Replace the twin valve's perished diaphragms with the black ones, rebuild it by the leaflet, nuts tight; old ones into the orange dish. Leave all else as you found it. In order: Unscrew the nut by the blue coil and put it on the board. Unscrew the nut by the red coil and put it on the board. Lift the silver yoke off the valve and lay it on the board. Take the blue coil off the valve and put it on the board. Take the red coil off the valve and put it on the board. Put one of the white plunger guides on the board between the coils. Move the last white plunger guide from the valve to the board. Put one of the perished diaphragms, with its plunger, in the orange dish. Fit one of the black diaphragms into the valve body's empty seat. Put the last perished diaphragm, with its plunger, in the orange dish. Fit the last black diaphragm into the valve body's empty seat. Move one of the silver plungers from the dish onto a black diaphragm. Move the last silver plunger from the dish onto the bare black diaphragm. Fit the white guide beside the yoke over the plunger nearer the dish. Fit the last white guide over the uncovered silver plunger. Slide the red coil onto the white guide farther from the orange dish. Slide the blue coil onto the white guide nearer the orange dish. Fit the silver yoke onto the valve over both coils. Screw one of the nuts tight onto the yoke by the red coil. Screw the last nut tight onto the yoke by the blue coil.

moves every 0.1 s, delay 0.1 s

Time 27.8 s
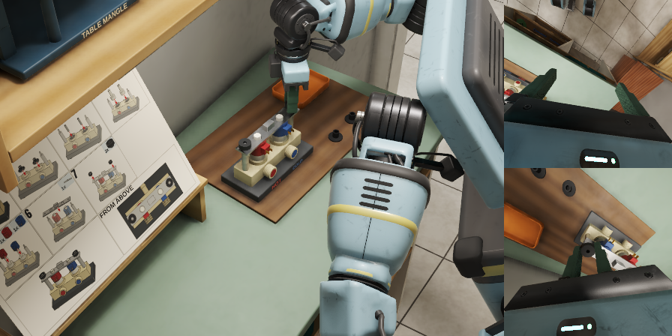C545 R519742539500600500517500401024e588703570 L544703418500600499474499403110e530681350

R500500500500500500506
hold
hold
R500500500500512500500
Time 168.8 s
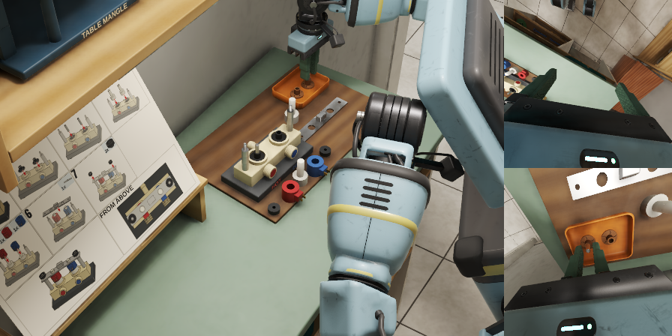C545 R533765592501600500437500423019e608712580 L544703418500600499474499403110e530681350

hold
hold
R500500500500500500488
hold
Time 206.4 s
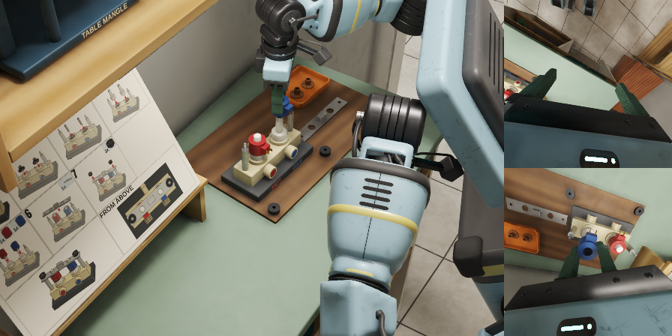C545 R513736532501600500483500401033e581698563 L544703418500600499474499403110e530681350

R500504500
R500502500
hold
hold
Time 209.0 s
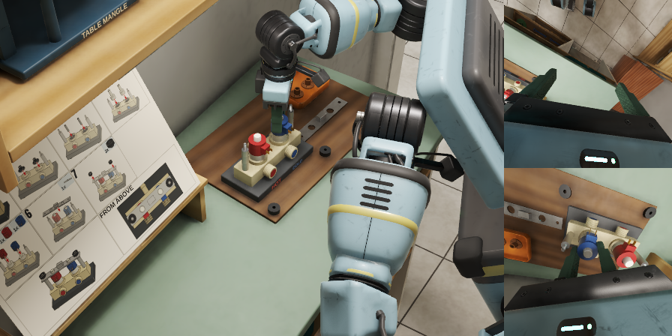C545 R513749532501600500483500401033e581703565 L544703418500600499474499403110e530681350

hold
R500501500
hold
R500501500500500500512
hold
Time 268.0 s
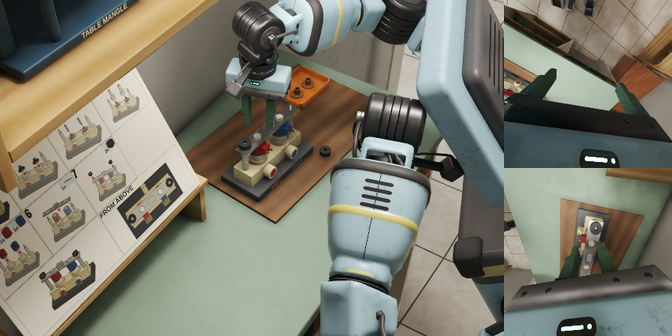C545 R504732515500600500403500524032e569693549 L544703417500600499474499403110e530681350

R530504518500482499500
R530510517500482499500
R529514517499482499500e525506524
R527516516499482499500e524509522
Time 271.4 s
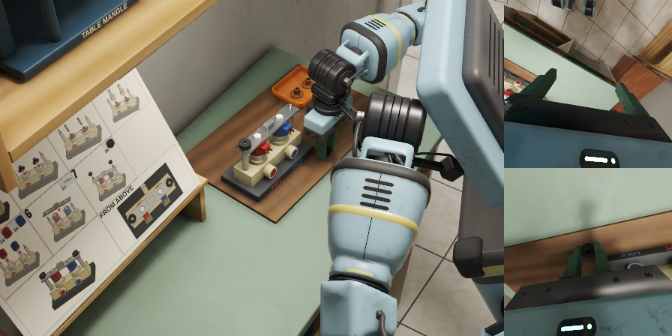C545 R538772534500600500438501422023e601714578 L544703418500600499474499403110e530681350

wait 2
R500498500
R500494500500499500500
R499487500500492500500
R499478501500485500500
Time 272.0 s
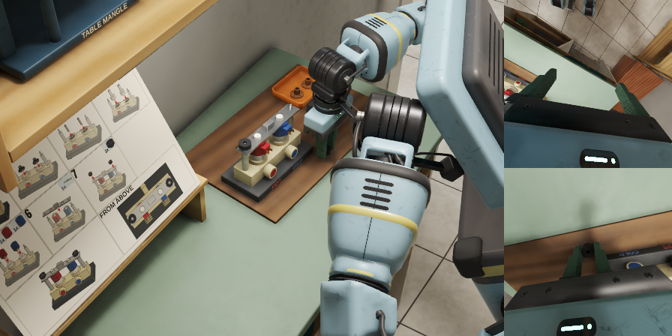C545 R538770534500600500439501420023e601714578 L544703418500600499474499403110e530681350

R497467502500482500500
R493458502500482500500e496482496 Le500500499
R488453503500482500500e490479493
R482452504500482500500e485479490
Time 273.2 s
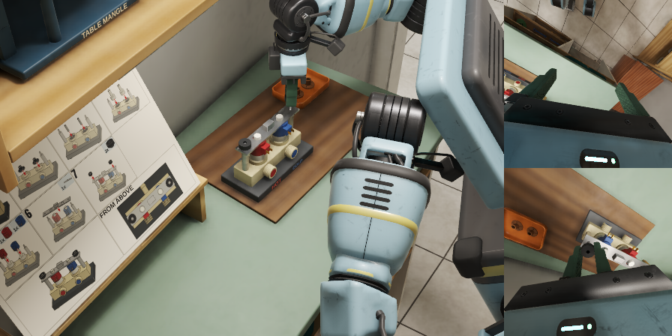C545 R519739540501600500503500400023e587702569 L544703418500600499474499403110e530681350

hold
hold
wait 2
R500502500
R500504499
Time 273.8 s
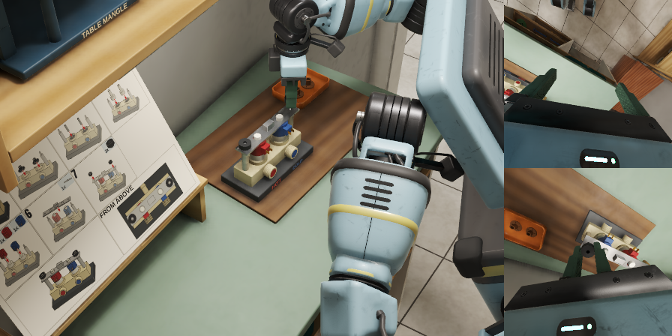C545 R519740540501600500502500400022e587702569 L544703418500600499474499403110e530681350

R500505499
R500505500
R500506500
R500506500
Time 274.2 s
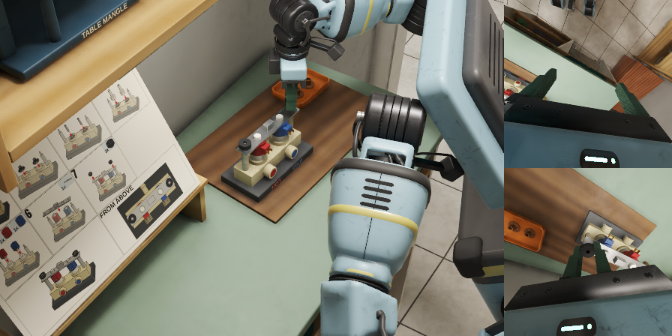C545 R519741539501600500502500400022e587703569 L544703418500600499474499403110e530681350

hold
hold
R500500500
hold
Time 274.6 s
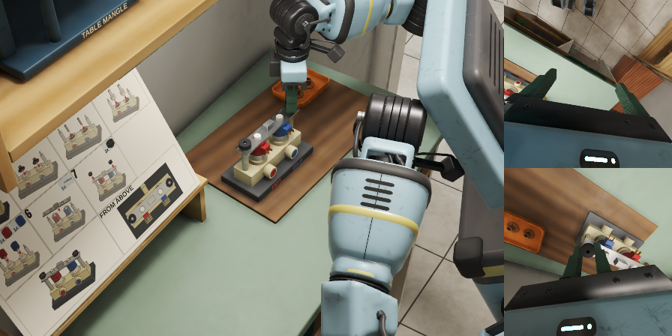C545 R519742539501600500502500400023e588704570 L544703417500600499474499403110e530681350

hold
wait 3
R499500500500522500500
R499500500500544500500
R499500501500552500500
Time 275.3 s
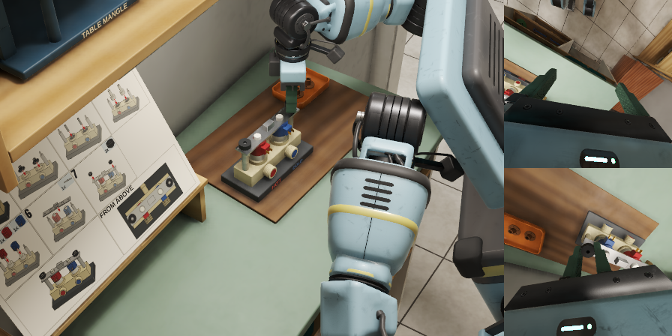C545 R519742539501600500490500401023e588704570 L544703418500600499474499403110e530681350

R499500501500552500500e501497500
R499500501500552500500
R500500501501553500500
R500500501501553500500e502495500
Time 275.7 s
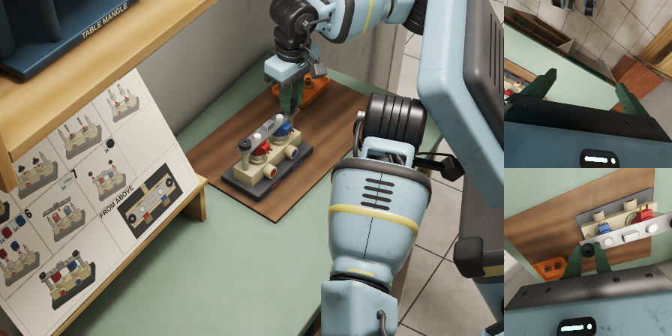C545 R519742539501600500423500436023e588703570 L544703417500600499474499403110e530681350

R500500502500553500500
R500500502500553500500
R500500502500552499500
R500500502500552499500e500495499
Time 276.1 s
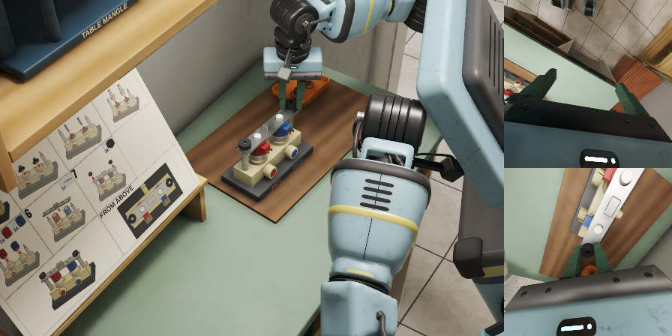C545 R519742539500600500401500510023e588702570 L544703417500600499474499403110e530681350

R500500502501552499500
R501500502501553500500
R501500502501553500500
R501500502501553499500e501494499
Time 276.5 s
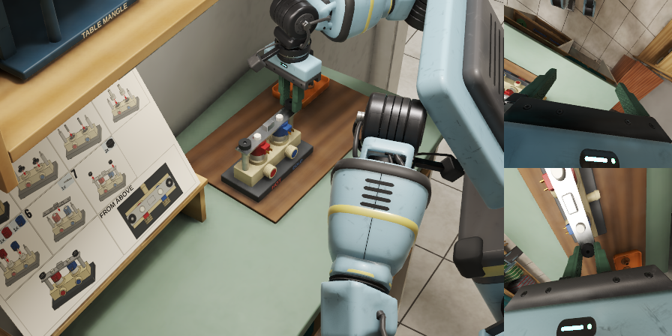C545 R519742539500600499437500577023e589700570 L544703417500600499474499403110e530681350

R501500502501549499500
R501500502500531499500
R501500502500511499510
R501500502501502499507
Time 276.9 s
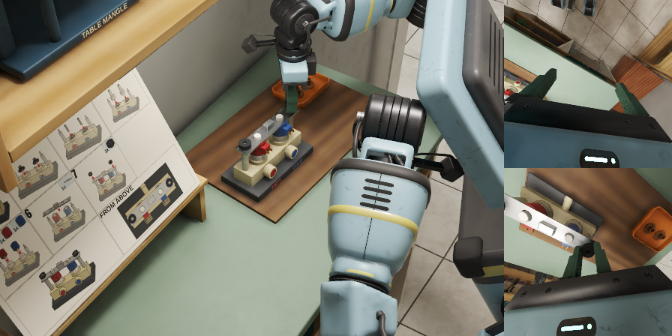C545 R519743539500600499497501600023e589699569 L544703417500600499474499403110e530681350

hold
hold
R500500499500496500500
R500500499499476500500
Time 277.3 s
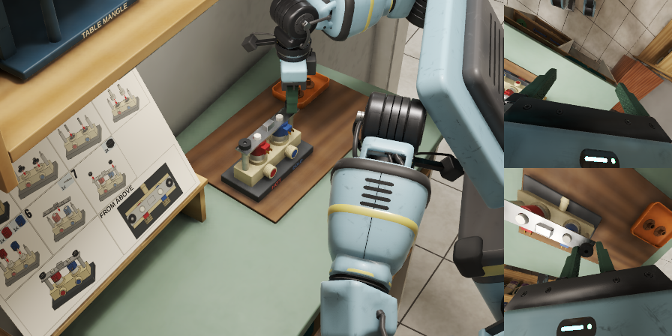C545 R520743540501600500499500600030e589699569 L544703418500600499474499403110e530681350

R500500500499456500500
R500501500500446500500e501503501
R500501500500444501500
R500500500500444500500
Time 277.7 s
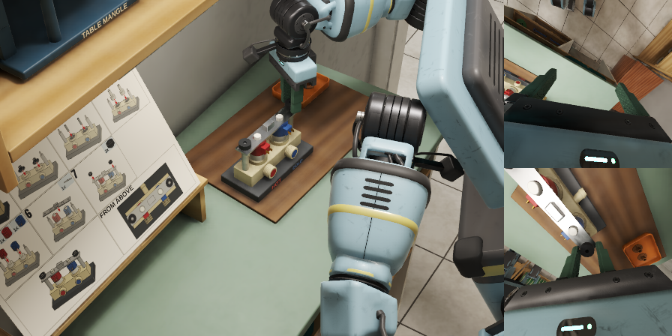C545 R520743540501600500447500585030e589700569 L544703418500600499474499403110e530681350

R500500500500444500500e499502500
R500500500499445500500
R500500500499445500500
R500501500500445500500
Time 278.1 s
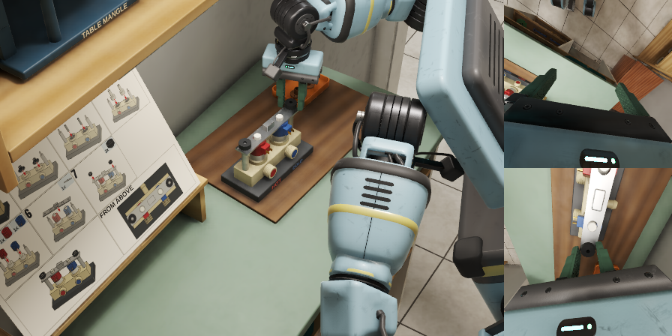C545 R520743540500600500401500517030e589701570 L544703418500600499474499403110e530681350

R499501500500444500500e498501499
R500501500500444500500
R500500500500444500500
R500500500500445500500
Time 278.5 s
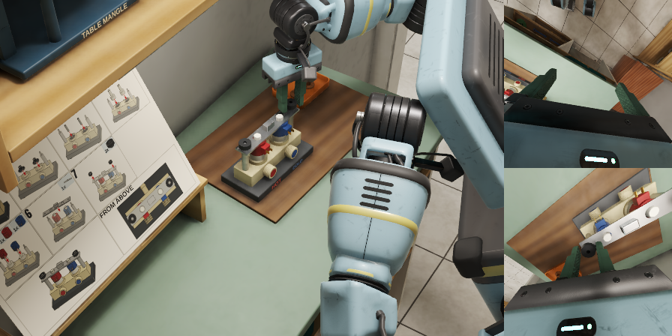C545 R520743540501600500428500430030e588703570 L544703417500600499474499403110e530681350

R500500500500449500500e500500500
R500500500500467500500
hold
hold
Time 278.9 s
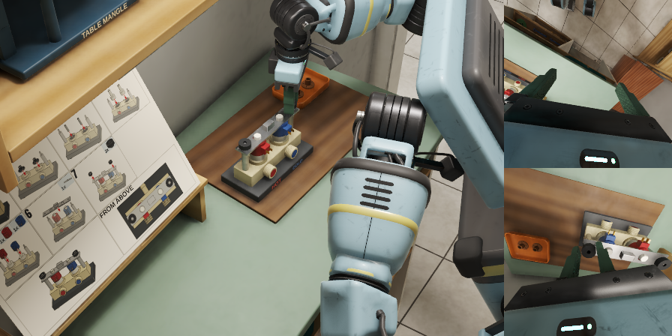C545 R520743540501600500479500402030e588703570 L544703418500600499474499403110e530681350

R500500500500500500489
hold
hold
R500500501
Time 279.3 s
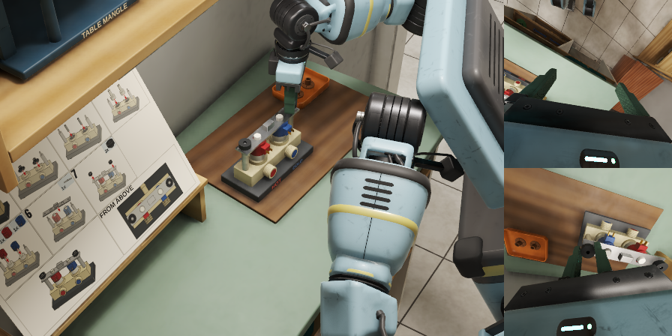C545 R519743539501600500481500402024e588703570 L544703417500600499474499403110e530681350

R500500501500504500500
R500500501500524500500
R500500501500544500500
R500500501500554500500
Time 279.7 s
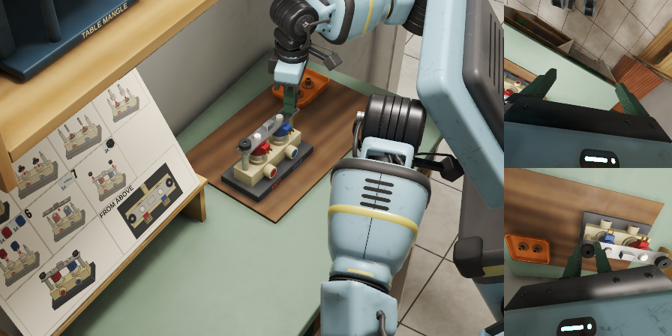C545 R519743539501600500466500406024e588703570 L544703417500600499474499403110e530681350

R500500501500556500500e501497500
R500500501500556500500
R500500501500556500500
R500500501500556500500e500494499
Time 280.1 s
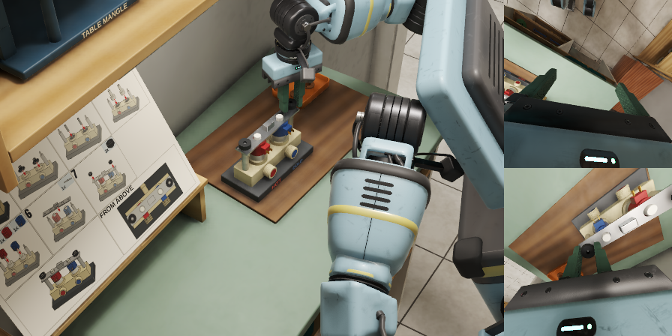C545 R519743539500600500408500460024e588703570 L544703417500600499474499403110e530681350

R500500501501557499500
R500500501501557499500
R501500501500556500500
R501500501500556500500e502495500
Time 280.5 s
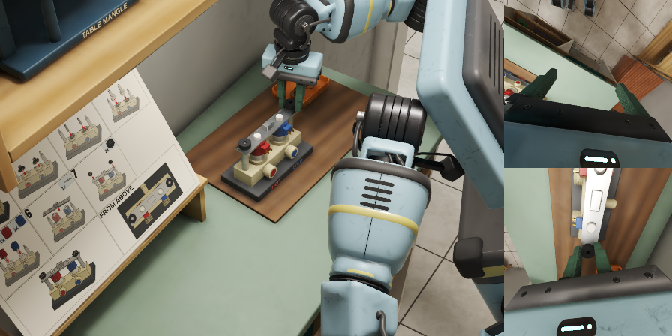C545 R519743539501600500409501541023e588701569 L544703417500600499474499403110e530681350

R501500501500556499500
R501501501500555499500
R500501501500552500500
R501500501500533500500
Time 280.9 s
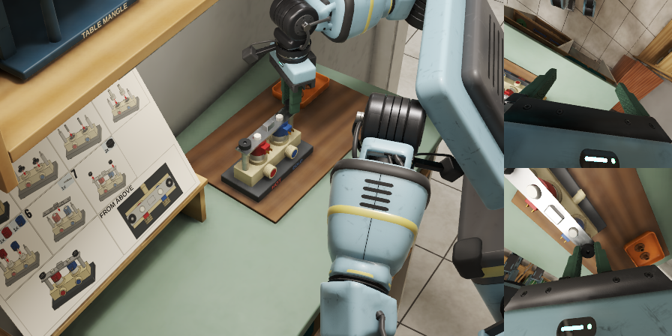C545 R519743539500600500469500595023e589700569 L544703417500600499474499403110e530681350

R501500501500512500500
hold
hold
R501500501500499499510
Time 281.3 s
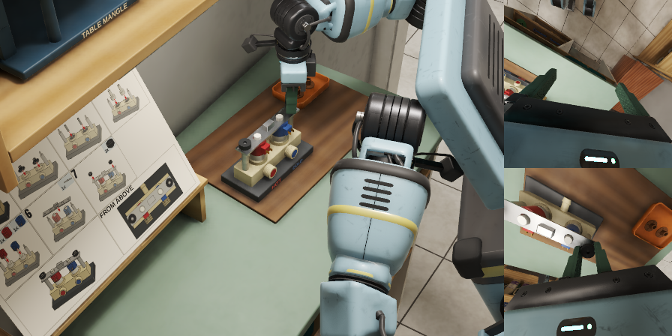C545 R519743539500600500499500600023e589700570 L544703417500600499474499403110e530681350

R501500501500499499506
hold
hold
R499500500500496500500
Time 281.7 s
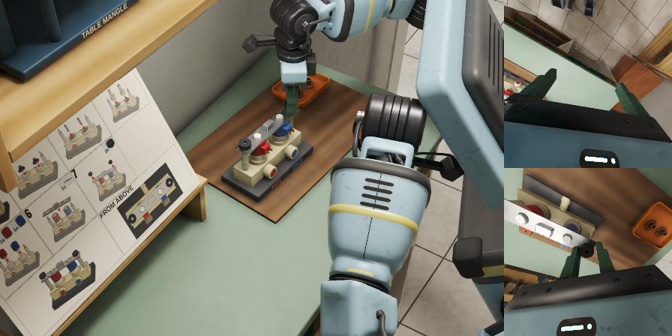C545 R520743540501600500498500600029e589700569 L544703418500600499474499403110e530681350

R499500500500477501500e500499500
R500501499500456501500
R501500500500446500500
R500500500500444500500e499502500
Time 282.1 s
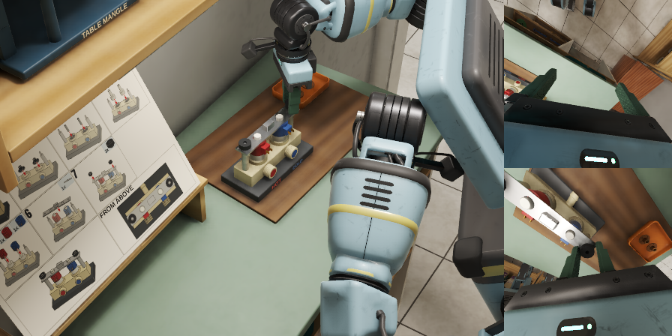C545 R520743540500600500456500590029e589700570 L544703418500600499474499403110e530681350

R499500500500444500500
R500500500500444500500
R500500500500444500500
R500500500500444500500e499503500
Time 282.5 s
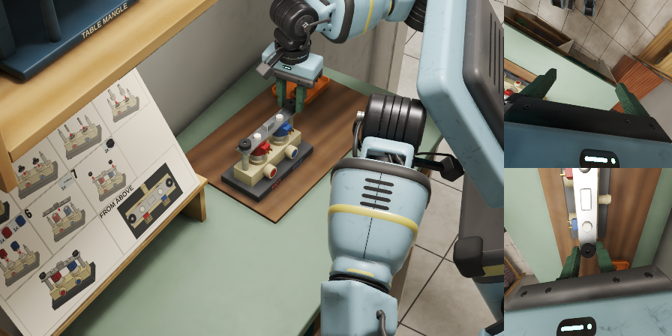C545 R519743540500600500407500537029e588701570 L544703417500600499474499403110e530681350

R500500500499445500500
R500500500499444500500
R500500500500444500500e500500500
R500500500500444500500
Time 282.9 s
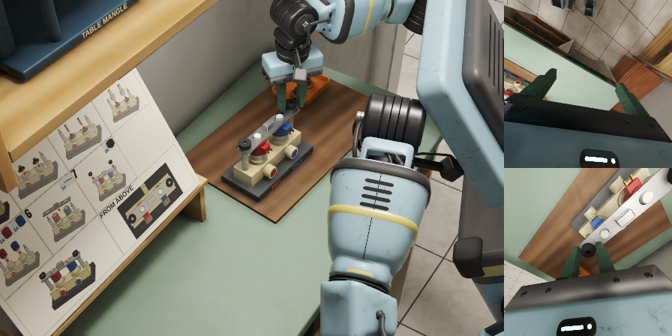C545 R519743540500600500410500456029e588703570 L544703418500600499474499403110e530681350

R500499500500445500500
R500501500500449500500
R500500500500467500500
R500500499500488500500
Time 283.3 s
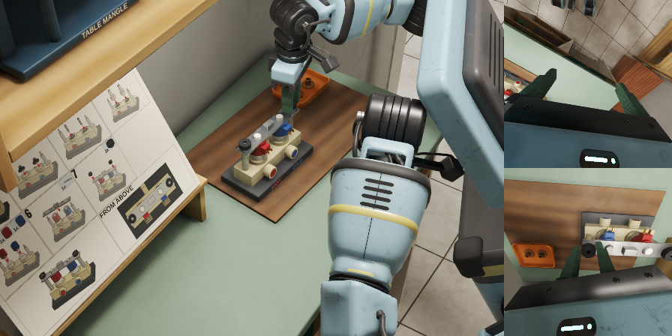C545 R520743540501600500470500405029e588704570 L544703418500600499474499403110e530681350

hold
R500500500500500500490
hold
hold
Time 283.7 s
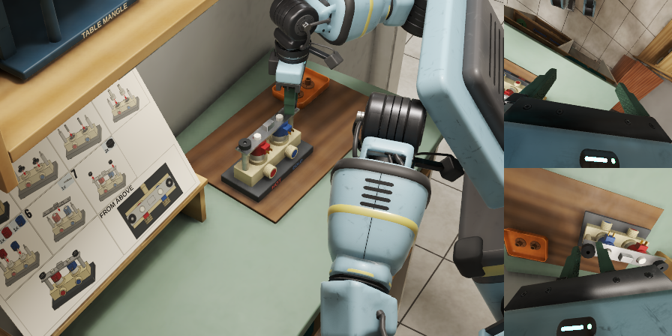C545 R520743539501600500481500402024e588704570 L544703417500600499474499403110e530681350

hold
R500500501500504500500
R500500501500524500495
R500501501500544500500e502494500
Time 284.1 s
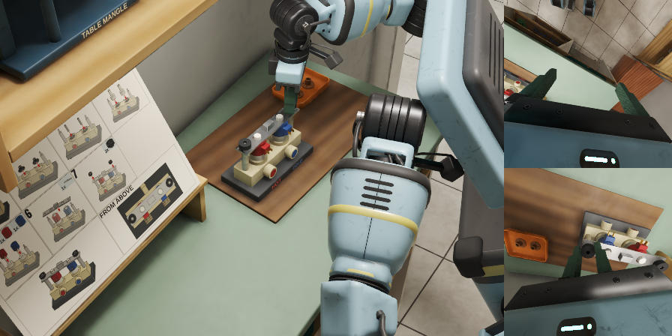C545 R520743539501600500479500402024e588704570 L544703417500600499474499403110e530681350

R500501501500554500500
R500501501500556500500
R500501501500556500500
R500501501500556500500
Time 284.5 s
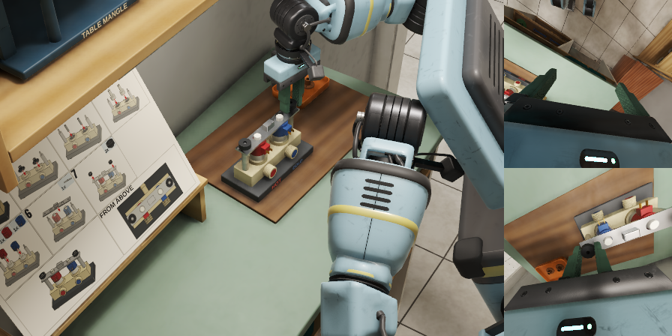C545 R519743539500600500419500442024e588703570 L544703417500600499474499403110e530681350

R500501501500556500500e500494499
R500501501500557499500
R500501501500556499500
R500501501501556499500
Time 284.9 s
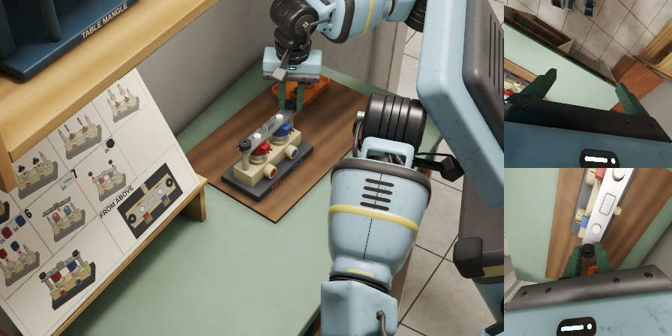C545 R519743539500600499405500532024e588701570 L544703417500600499474499403110e530681350

R500501501501556499500
R500501501501556500500e500495499
R500501501500556500500
R500501501500552500500
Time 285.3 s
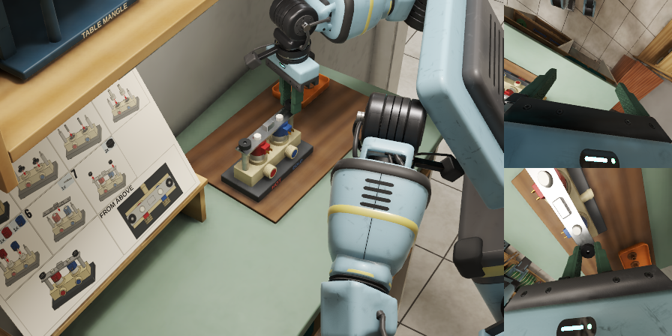C545 R519743539500600500460500592024e589700569 L544703417500600499474499403110e530681350

R500501501501532500500
R500501501500512500510
R500501501500502500506
hold
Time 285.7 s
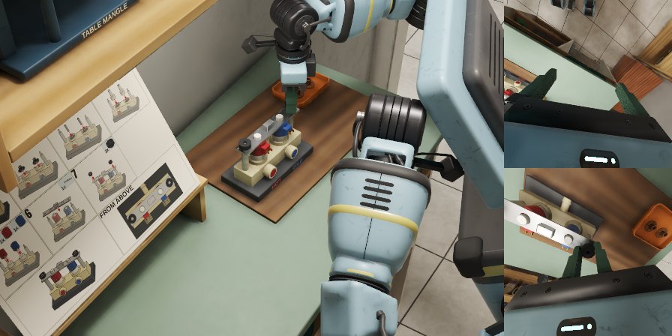C545 R519743539500600500498500600025e589700570 L544703417500600499474499403110e530681350

hold
R500499499500496500500
R500499499500476500500e499498499
R500500500500456500500
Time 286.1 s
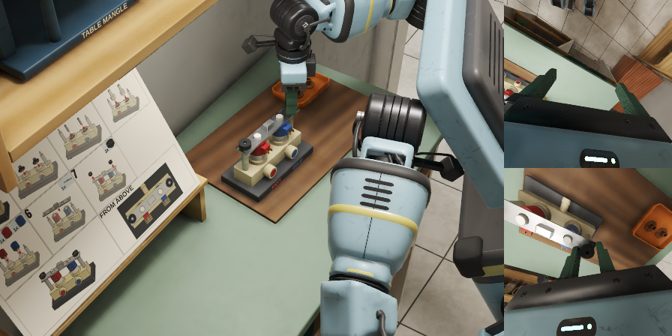C545 R519743540500600500496500600030e589700570 L544703418500600499474499403110e530681350

R500500500500446500500
R500501500500444500500
R500500500500445500500e500501500
R500500500500444500500
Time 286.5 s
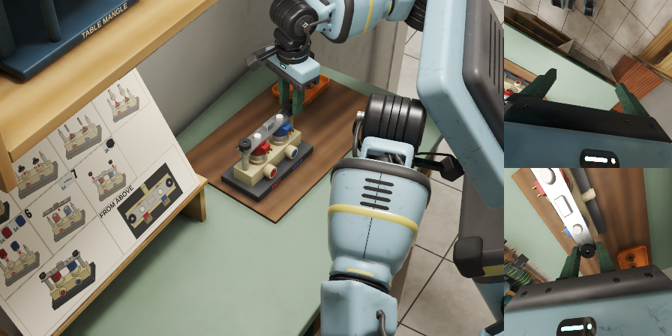C545 R519743540500600500430500572030e588701570 L544703418500600499474499403110e530681350

R500499500500445500500
R500500500500444500500
R500500500499444500500e501502501
R500500500499444500500
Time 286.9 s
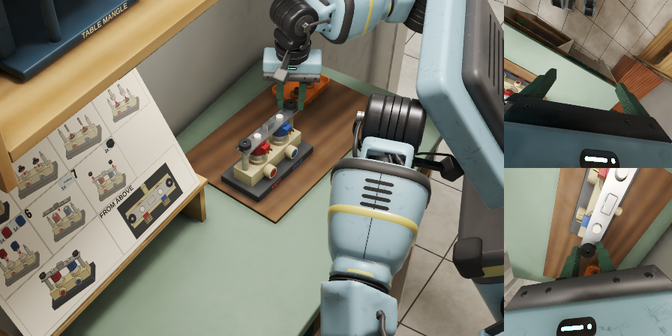C545 R519743540501600500400501497030e588702570 L544703418500600499474499403110e530681350

R500500500500445500500
R500501500500444500500
R500500500500444500500e500500500
R500500500500448500500
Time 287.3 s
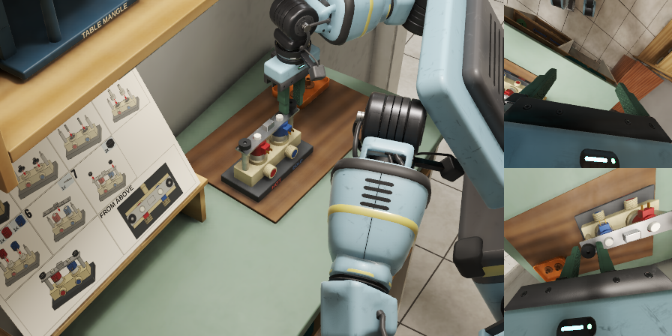C545 R519743540501600500444500417030e588704570 L544703418500600499474499403110e530681350

R500499500500467500500
R500500500
hold
R500501500500500500489
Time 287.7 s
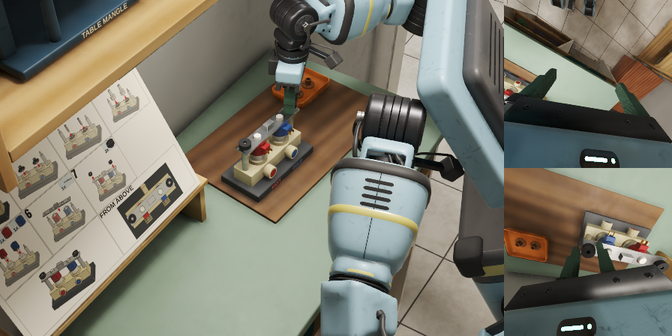C545 R519743540501600500480500402030e588704570 L544703418500600499474499403110e530681350

R500500500
hold
hold
R500500500500504500500
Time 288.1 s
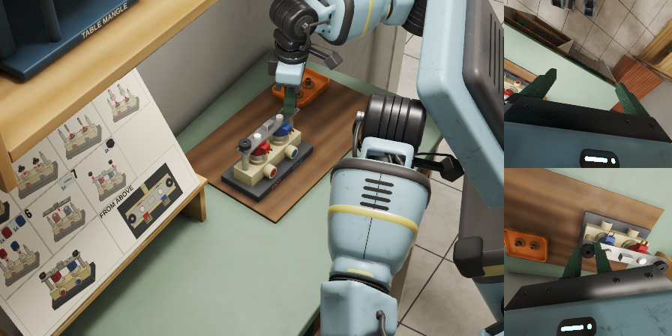C545 R519743539501600500481500402023e588704570 L544703417500600499474499403110e530681350

R500500500500524500500
R500500500500544500500
R500500501500553500500
R500500501500556500500e502494500
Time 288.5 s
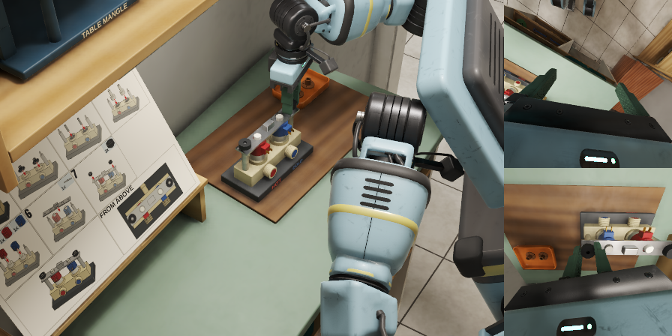C545 R519743539500600500449500414023e588704570 L544703418500600499474499403110e530681350

R500500500501556500500
R500500500501556500500
R500500500500556500500
R500500500500555500500
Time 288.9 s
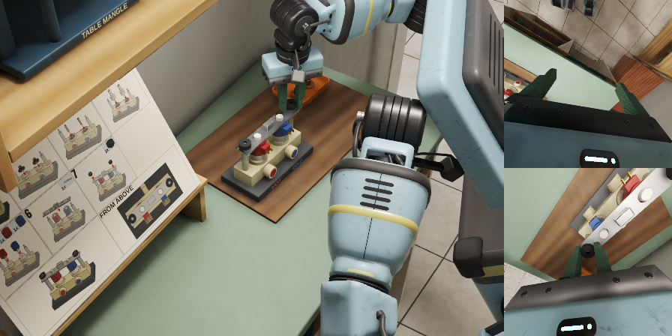C545 R519743539500600500402500480023e588702570 L544703418500600499474499403110e530681350

R500500500500556499500e500496499
R500500500500556500500
R500500500500556500500
R500500501500555500500e502495500
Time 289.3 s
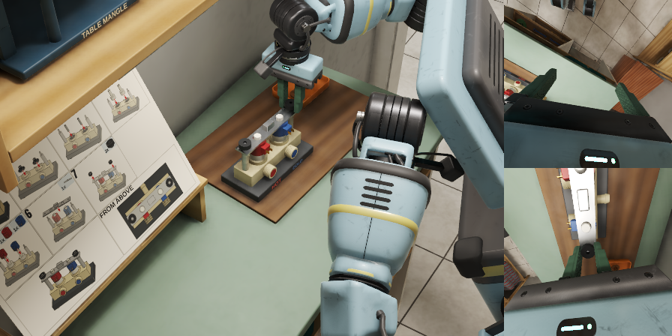C545 R519743539500600500420500560023e588701570 L544703418500600499474499403110e530681350

R500500500500556500500
R500500500500552499500
R500500501500532499500
R500500501500512500500
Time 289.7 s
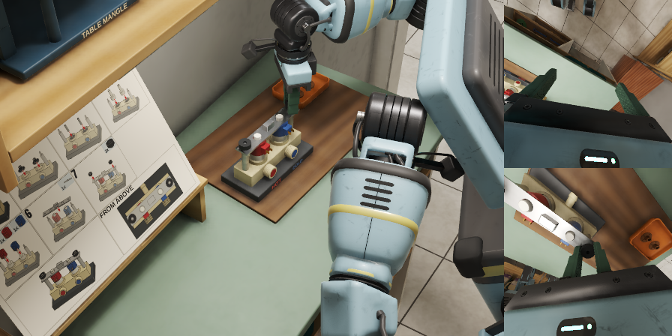C545 R519744539500600500487500599023e589700569 L544703418500600499474499403110e530681350

hold
hold
R500500501500500500510
R500500501500500500507
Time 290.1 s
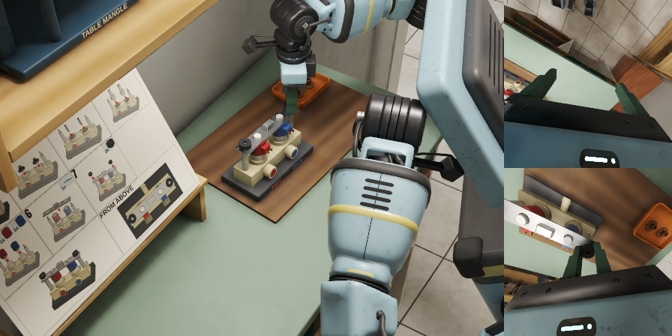C545 R519744539500600500498500600022e589700569 L544703417500600499474499403110e530681350

hold
hold
R500500499500496500500
R500500499500477500500
